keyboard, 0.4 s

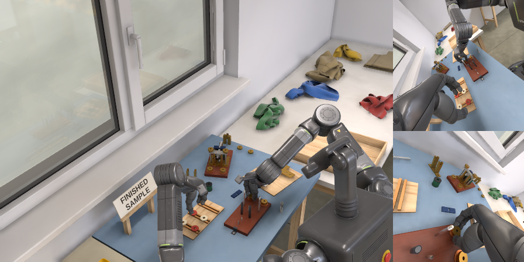R 174 1133 1275, 0 100 0, -26 0 96, 15, tips 10 30 123, 24 60 125, 7 61 125, -10 41 57, -22 41 51. L -37 976 1056, 0 100 0, -55 0 -83, 39, tips 15 -20 125, 24 -74 125, 7 -74 126, -10 -40 66, -22 -39 59. Base. Camera 1167, -2 54 84, 100 4 0

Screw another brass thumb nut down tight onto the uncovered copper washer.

R> e10 x15 thumb 2 0 -1 ring -1 1 -2 little -1 2 -1
